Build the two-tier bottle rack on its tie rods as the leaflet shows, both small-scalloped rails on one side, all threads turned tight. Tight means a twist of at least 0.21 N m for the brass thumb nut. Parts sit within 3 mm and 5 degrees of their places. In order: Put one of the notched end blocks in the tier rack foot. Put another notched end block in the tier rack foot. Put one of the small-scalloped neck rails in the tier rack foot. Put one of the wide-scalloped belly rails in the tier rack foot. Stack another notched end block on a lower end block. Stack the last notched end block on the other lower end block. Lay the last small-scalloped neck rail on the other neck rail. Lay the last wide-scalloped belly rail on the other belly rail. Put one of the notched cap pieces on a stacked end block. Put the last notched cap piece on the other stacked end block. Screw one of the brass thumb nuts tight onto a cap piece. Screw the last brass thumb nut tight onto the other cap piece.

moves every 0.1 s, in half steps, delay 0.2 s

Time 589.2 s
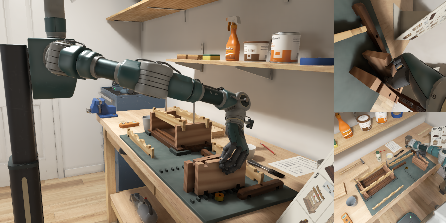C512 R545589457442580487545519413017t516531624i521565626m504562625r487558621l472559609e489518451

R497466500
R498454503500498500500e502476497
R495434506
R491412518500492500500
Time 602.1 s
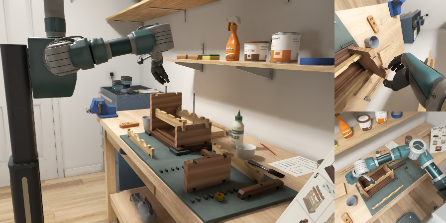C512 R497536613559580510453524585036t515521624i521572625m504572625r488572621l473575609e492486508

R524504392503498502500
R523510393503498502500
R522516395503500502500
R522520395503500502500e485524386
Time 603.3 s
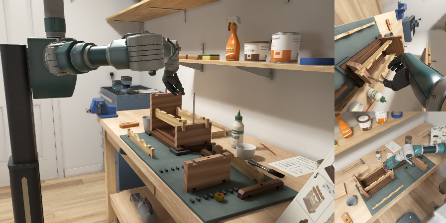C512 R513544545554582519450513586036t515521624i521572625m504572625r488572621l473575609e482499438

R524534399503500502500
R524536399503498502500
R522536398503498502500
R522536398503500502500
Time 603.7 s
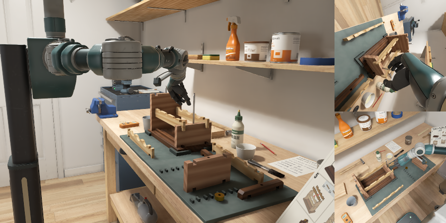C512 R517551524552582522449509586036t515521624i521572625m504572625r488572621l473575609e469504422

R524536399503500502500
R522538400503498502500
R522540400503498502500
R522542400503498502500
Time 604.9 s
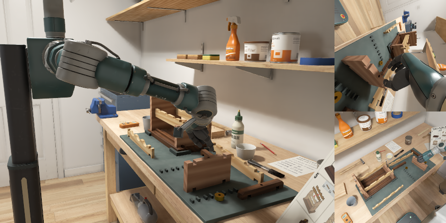C512 R531576465547583530447500585036t515521624i521572625m504572625r488572621l473575609e450506409

hold
R497500500
hold
hold
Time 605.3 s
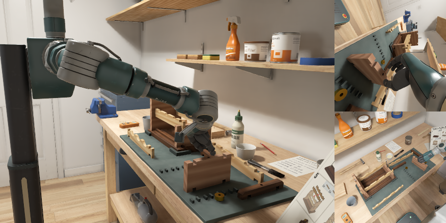C512 R531578464548583530447500585036t515521624i521572625m504572625r488572621l473575609e451506410

R496498502
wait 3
R496514502
R495530503
R496542505
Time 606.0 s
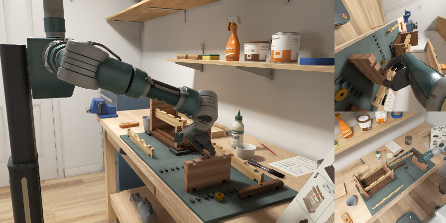C512 R531578464548583529447500585036t515521624i521572625m504572625r488572621l473575609e451506410

R498544503
R497540500
R497532500
R496518502
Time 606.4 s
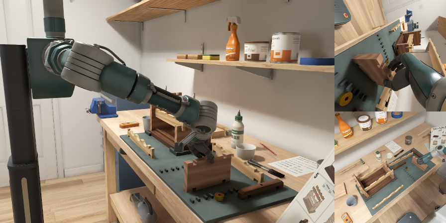C512 R531586464548583529447500585036t515521624i521572625m504572625r488572621l473575609e453508411

hold
hold
hold
hold
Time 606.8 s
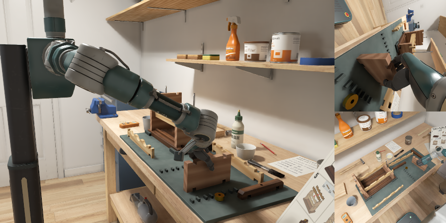C512 R531591464548583529447500585036t515521624i521572625m504572625r488572621l473575609e455509412

hold
R499496502
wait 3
Rt500506500i500496500m500496500r500495500l500495500
hold
Rt500506500i500495500m500496500r500495500l500495500
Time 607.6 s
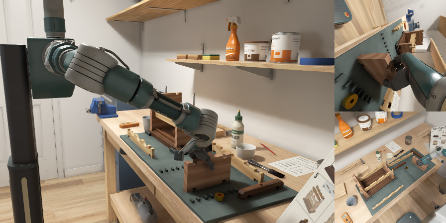C512 R531590464548583529447500585036t515521624i521572625m504572625r488572621l473575609e455509412

Rt500505500i500495500m500496500r500495500l500495500
Rt500504500i500495500m500496500r500495500l500495500
Rt500505500i500495500m500495500r500495500l500495500
Rt499500500i500495500m500495500r500495500l500495500
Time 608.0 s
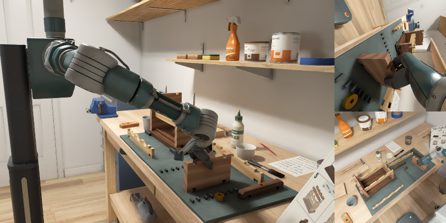C512 R531591464548583529447500585024t515528625i521566625m504567625r488566621l473568609e455509412

Ri500501500m500495500r499500500l500495500
Rt500500499i500501500m500495500r500501500l500495500
Rt500509498i500496499m500500499r500499500
Rt501520494i500490497m500498498r500498499
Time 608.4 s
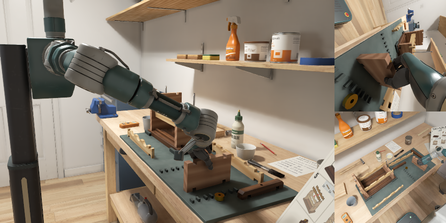C512 R531590464548583529447500585020t515527625i521563626m504562625r487561622l472562609e455509412

Rt502528490i500486495m500494497r500497499
R496492502t503528490i499485495m500492497r501496499
R496484502
R497468508
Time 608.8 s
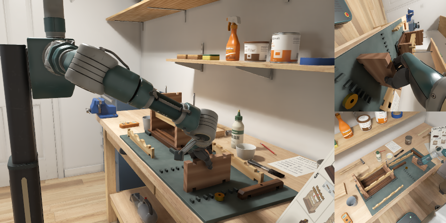C512 R531591464548583529447500585017t515530624i521562625m504562625r487562621l472558609e455509412

R496452515t501526490i500483494
R494436533r500497499
R494424553
R492422568502502501500
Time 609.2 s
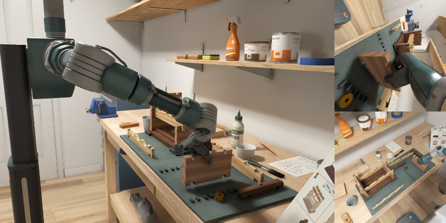C512 R531585465548583529447500585016t517531624i521563626m504562625r488560622l472558609e453508411

R492424578
R491426582501502498500
R493428583501502498500
R493432583
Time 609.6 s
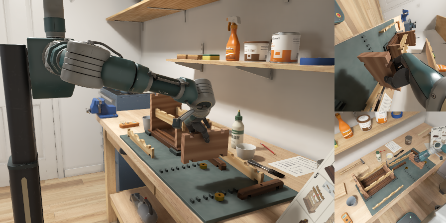C512 R530570478548583529448500585016t517531624i522563626m504562625r488560622l472558609e452506410

R492434585500502500500
R490434587
R489434588501502498500t499526490
R491436589501502498500e544492532
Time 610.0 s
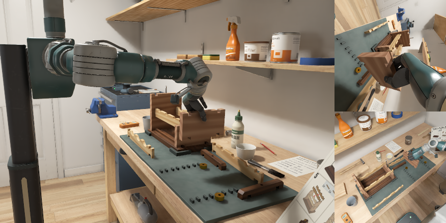C512 R529556496548583528449500586016t517531624i522563626m504562625r488560622l472558609e457506413

R491438589
R491438589502502501500
R491440589
R491440589501502498500
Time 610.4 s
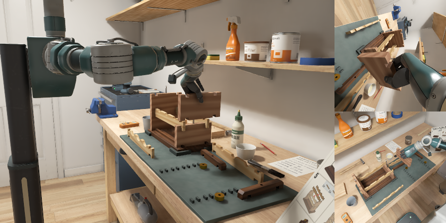C512 R529542514549583528451500587016t516531624i522562626m504562625r488561622l472558609e467505420

R491440592501504498500e547472557
R489444591e547466563
R490448587e541470561
R491458577501502498500
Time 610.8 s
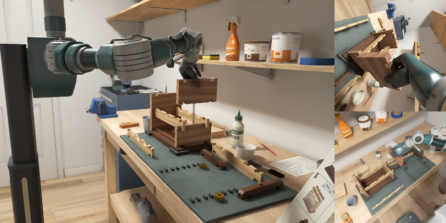C512 R528531533549583527452500588016t516531624i522562626m504562625r488561622l472558609e478502432

R493468563
R492484542
R494498523
R495504509500500500500
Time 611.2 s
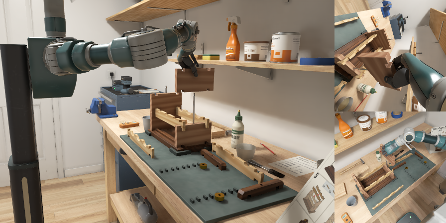C512 R527522550550583526454500589016t516531624i522562626m504562625r488561622l472558609e486497444

hold
hold
hold
hold
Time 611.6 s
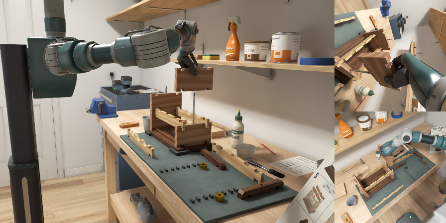C512 R527522553550583526454500589016t516531624i522562626m504562625r488561622l472558609e487496446

hold
hold
Rt498526490r500496499
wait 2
R497502500498500499500
R497506500496500499500
R499508502496498499500
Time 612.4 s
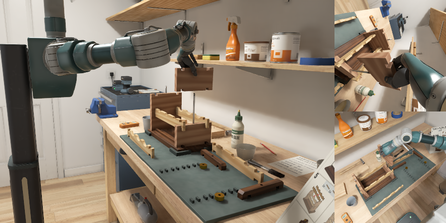C512 R527522553550583526454500589016t515531624i522562626m504562625r487561622l472558609e487496446

R498506503497496498500
R498506503
R497508500
R497508500
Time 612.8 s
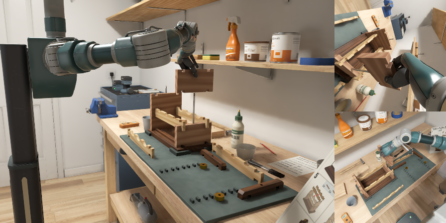C512 R527524553550583525453503588016t515531624i522562626m504562625r487561622l472558609e487497447

R497508500
R496508502t499525490i498483493m501492496r501495498
R496508502
R494506501
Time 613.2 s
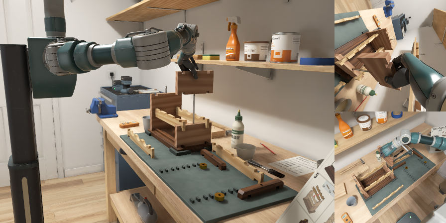C512 R528526553551583525452503588016t515531624i522562626m504562625r487561622l472558609e487497447

hold
hold
hold
R497518500
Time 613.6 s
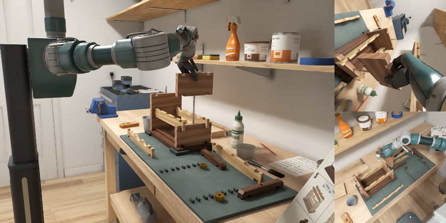C512 R527528553550583525452503588016t515530624i521561625m504561625r488560621l472558609e487498446

R497540500
R497564500498502499500e498520493
R498574503e498522493
R496580502500502500500t500527490i499485495m501494498r500497499e500528497
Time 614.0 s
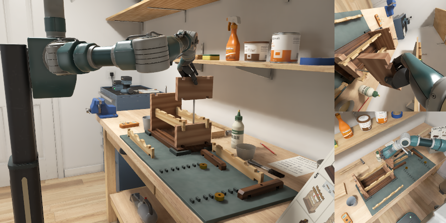C512 R527534552551583525452503588016t515530624i521561625m504561624r488560621l472558609e487500446

R496574502500502500500e498528499
R497556500e498520496
R497538500
R498516503501502498500
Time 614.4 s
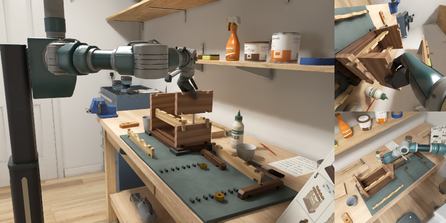C512 R527550552551583523454503589016t515530624i520562625m505562625r487560621l472558609e487505445

hold
hold
hold
hold
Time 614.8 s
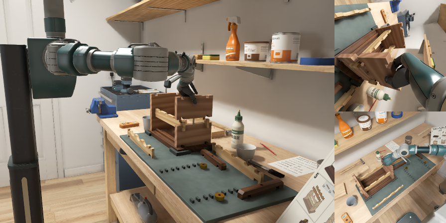C512 R527553553552582523454503589016t515530624i520562625m505562625r487560622l472558609e487507445

R497500500500498500500
R497504500500496500500
R498508503498496499500
R498508503
R498508503
R497508500
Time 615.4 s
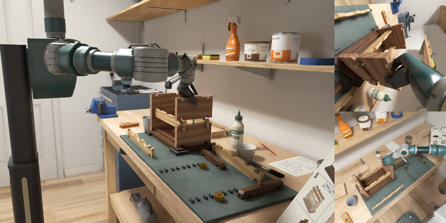C512 R527554553551583524453503588016t515530624i520562625m505562625r487560621l472558609e487507445

R497508500
R499510502
R499510502
R499508502
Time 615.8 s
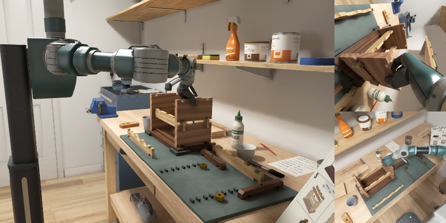C512 R527556553551582524452504588016t515530624i520562625m505562625r487560622l472558609e487508445

R498508503
R498508503500498500500
R498510503
R499508502
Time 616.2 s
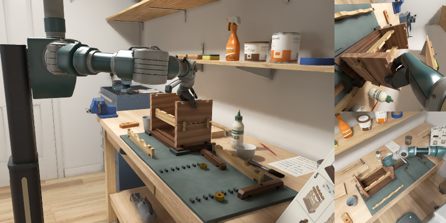C512 R527558552551582524452504588016t515530624i520562625m505562625r487560622l472558609e487509445

R499506502
hold
R499504502
Rt499525491i501484494m499493497r501496498
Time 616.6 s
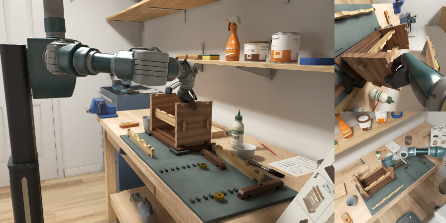C512 R527560553551582525452504587016t515530624i520562625m505562625r487560621l472558609e487510446

hold
R497498500
hold
Rr500497499
R496500502
R496498502
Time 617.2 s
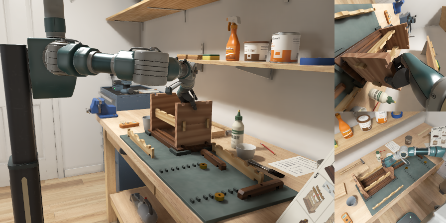C512 R527560552551583525452504588016t515530624i522562625m504561625r488560621l472558609e487510446

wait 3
Rt500519494i499489496m500495498r500498499
R497502500t500506499i500497499m500499500r500499500
R499504502t500499500i500501500m500501500r500501500l500501500
Rt500499500i500501500m500501500r500502500l500502500
Rt500498500i500502500m500502500r500502500l500503500
Rt500498500i500502500m500503500r500503500l500503500
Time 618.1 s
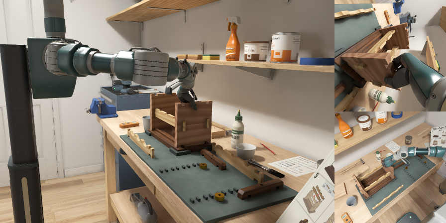C512 R527560553551582525452504587020t515528625i522563626m504562625r488561621l472559609e487510445

Rt500494500i500506500m500506500r500507500l500508500
Rt500495500m500506500r500507500l500510500
Rt500497500r500505500l500509500
hold
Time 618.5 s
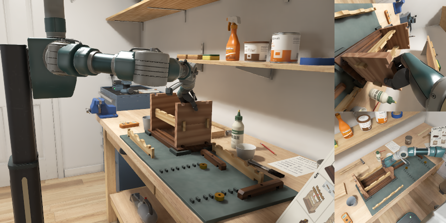C512 R527561553551583525452504587029t515524625i522568626m504567625r488567621l472566609e487510446

R496498502t500501500i499501500r500501500
Rl500501500
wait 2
R496496502
hold
R496494502
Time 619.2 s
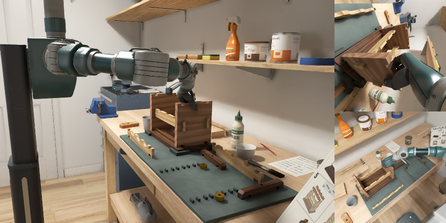C512 R527560553551583525452504587032t515523625i521571626m504570625r488571621l472573609e487510446

R497488500
R497472500500502500500
R497444500499506502500
R497420500499512504500
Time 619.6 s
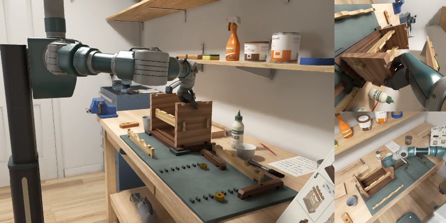C512 R527559553551583524452504588032t515523625i521571626m504570625r488571621l472573609e487510446

R501412498497522508500
R505414494497530510500e502456507
R511420489496534512500e501454506
R518432481497536513500
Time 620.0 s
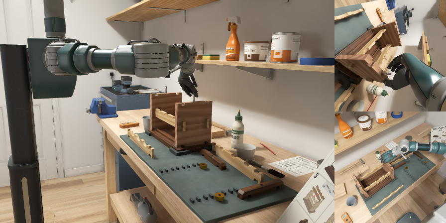C512 R528543552550585517462503593032t515523625i521571626m504570625r488571621l472573609e487504446

R526454470497534513500
R534476460499534512500
R540500455499534512500
R540520455500536513500
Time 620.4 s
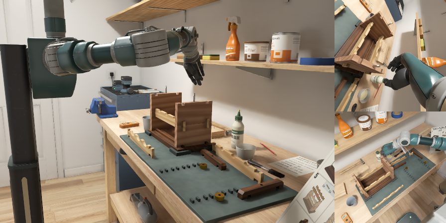C512 R533531546544590503486503599032t515523625i521571626m504570625r488571621l472573609e487496446

R539536457500536513500
R537544460501536511500
R534548463503536512500e494512488
R531550464503536512500e496510492
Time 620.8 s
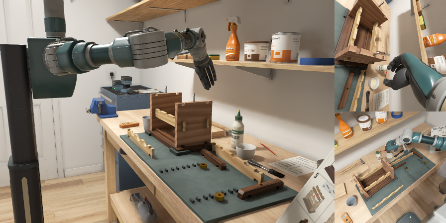C512 R542536536535593493513503599032t515523625i521571626m504570625r488571621l472573609e486497444

R530552465504536511500e496512492
R529556467506534512500
R530556468507534511500
R529558467507536511500
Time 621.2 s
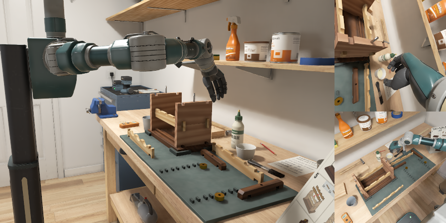C512 R548547528524596488538502592032t515523625i521571626m504570625r488571621l472573609e485499442

R528558468507536511500
R525558469507536511500
R525558471508536509500
R525558471509536507500
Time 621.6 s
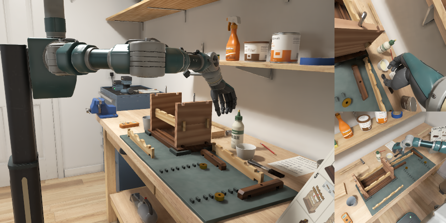C512 R555560521512599488561502580032t515523625i521571626m504570625r488571621l472573609e485504441

R525560471511536506500e502520504
R524562470511536506500e500520503
R524568470511534506500e504520508
R524570470511532506500e504530511
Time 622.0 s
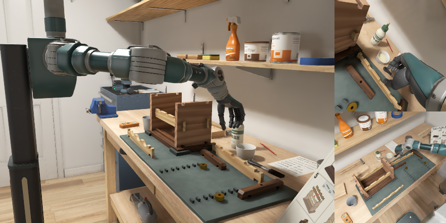C512 R560573514504600493579501561032t515523625i521571626m504570625r488571621l472573609e485508441

R521566473508524503500e501528508
R515556478504514501500
R507540488
R501522496
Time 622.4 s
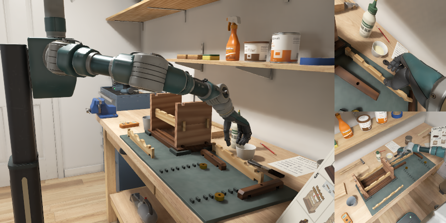C512 R565588508499600499590501544032t515523625i521571626m504570625r488571621l472573609e485513443

R497508500
R497500500500500500500
hold
hold
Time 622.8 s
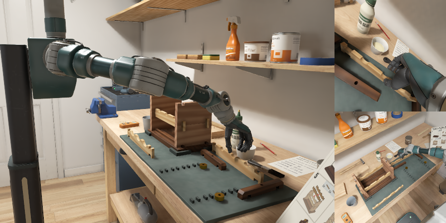C512 R566592507499600500590501543032t515523625i521571626m504570625r488571621l472573609e486516444

hold
R494512501t500503500i500497500m500497500r500497500l500497500
R496528499t500508498i500496499m500499500
R496540499t500502500i500498500m500499500r500499500l500498500
R496540499i500499500m500499500r500499500
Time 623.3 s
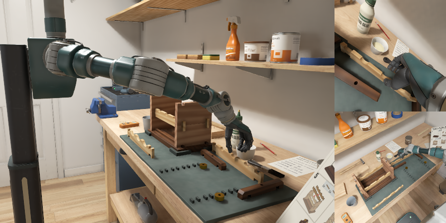C512 R566593507499600500590501543031t515524625i521570626m504569625r488570621l472572609e486516444

R494536501
R494528501
R496514502
hold
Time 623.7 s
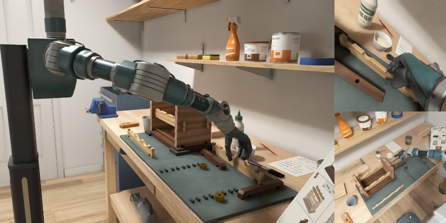C512 R566601506499600500590501543026t515526625i521567625m504568625r488568621l472570609e486520446

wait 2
Rt500506499i500495500m500496500r500496500l500495500
hold
Rt500505500i500495500m500495500r500496500l500494500
Rt500503500i500495500m500495500r500496500l500494500
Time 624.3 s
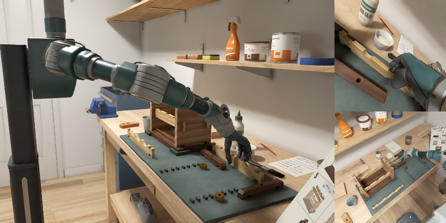C512 R566604507499600500590501543024t515527625i521566625m504566625r488566621l472569609e486521447

Rt500503500i500495500m500495500r500496500l500494500
Rt500504500i500495500m500495500r500496500l501494500
Rt500499500i500494500m500495500r500495500l501494500
Ri500500499m500495500r500495500l500494500
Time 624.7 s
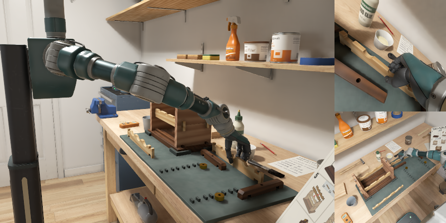C512 R566603507499600500590501543012t515533624i521559626m504560625r488561621l472561609e486521447

Ri500500499m500495500r500495500
Rt500502500i500499500m500497500r500495500
Rt500507498i500495499m500500499r500495500l500498500
Rt501512497i500493498m501499498
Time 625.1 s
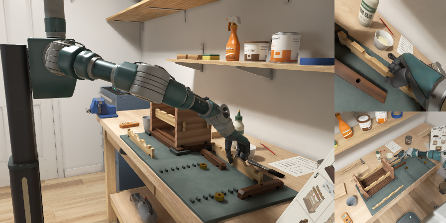C512 R566603507499600500590501543010t515531625i521558625m504555626r488555621l472553609e486521447

Rt501514496i500493498m501498498r500498499
Rr501497499
R496492502m500497499
R496484502t500512497
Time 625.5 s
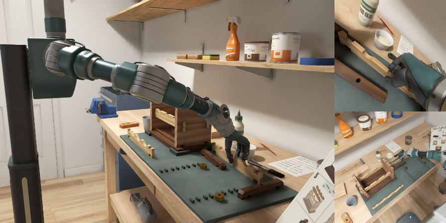C512 R566603507499600500590501543008t515533624i521556626m504555625r487552622l472552609e486521447

R497464500i499492497
R497444500e499474489
R496420502e498464486
R495402503e497462485
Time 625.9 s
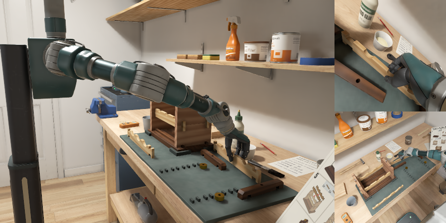C512 R566600507499600500590501543008t516533625i521556626m504554625r488551622l472552609e486520446

R496390502e495464483
R494388501e494462482
R494388501e496466489
R496386502e498466493
